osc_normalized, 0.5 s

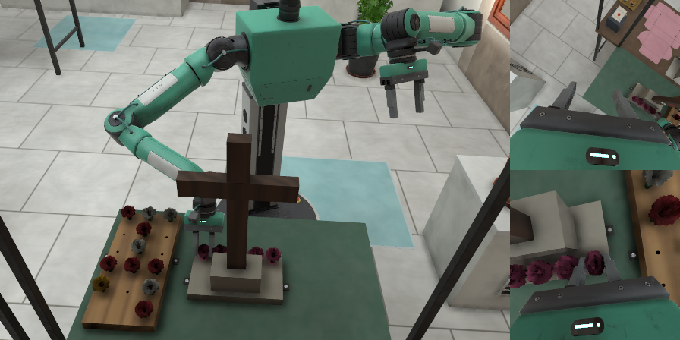R 582 -434 862, 40 -15 -90, -35 -94 0, 33. L 633 99 1303, 50 5 -87, 9 -100 0, 72. Base. Camera 1352 -564 1845, -72 26 -65, 31 95 4

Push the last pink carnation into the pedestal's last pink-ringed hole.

[-0.002, 0.002, 0.019, 0.001, -0.006, 0.002, 0.21, -0.001, -0.003, 0.001, 0.000, 0.000, 0.000, -0.30, 0.000, 0.000, 0.000]
